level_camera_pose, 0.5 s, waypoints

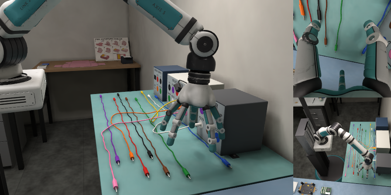R 127 295 607, -9 99 -8, 87 4 -50, 158, tips 0 -90 147, 86 -28 147, 53 73 147, -53 73 147, -86 -28 147. Base. Camera 393, 0 29 96, 100 1 0
R532574402491599492587504450158t500500500i500500500m500500500r500500500l500500500 B500500500

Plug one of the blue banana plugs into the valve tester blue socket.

R535580399481598495592516463158
